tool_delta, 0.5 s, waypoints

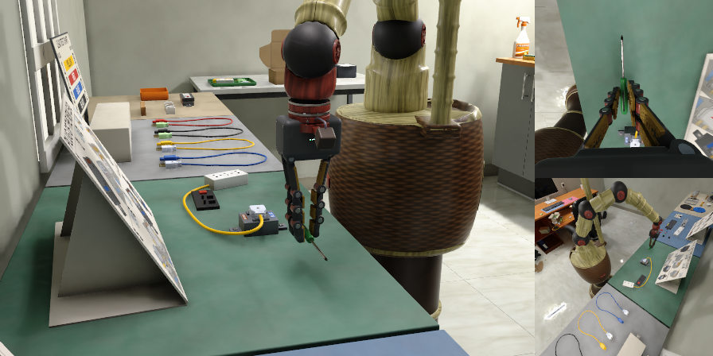R 59 338 867, -1 100 3, -96 0 -27, 16. Base. Camera 419, 0 29 96, 100 1 0

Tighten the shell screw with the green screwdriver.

R383515467501482502493 B500499500
